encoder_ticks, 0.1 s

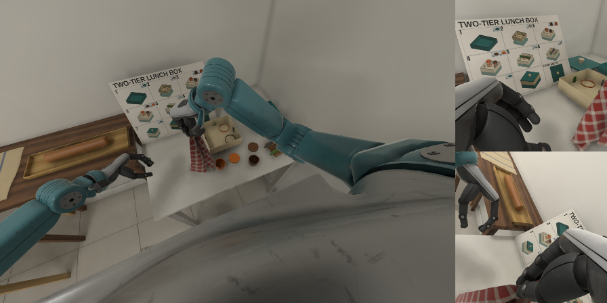R joints 43 15 -41 120 34 -97 19, 426 -31 1046, 0 0 -100, 77 64 0, 0, tips 15 41 125, 21 49 125, 5 48 125. L joints 28 56 -53 110 61 -29 44, 426 149 921, -11 -63 -77, -99 17 0, 28, tips 15 -26 124, 21 -68 125, 4 -68 126. Torso joints 388. Base. Head -23 59. Camera 105 -26 1429, 47 -20 -86, -39 -92 0
2533,2223,1579,3413,2435,939,2268,0,15,41,125,21,49,125,5,48,125,2368,2685,1448,3295,2742,1722,2545,28,15,-26,124,21,-68,125,4,-68,126,388,0,0,2048,1787,2724

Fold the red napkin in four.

2533,2222,1579,3413,2434,938,2269,0,18,69,112,19,29,116,5,39,120,2368,2685,1448,3295,2742,1722,2545,28,15,-25,124,21,-69,126,4,-69,126,388,0,0,2048,1787,2724
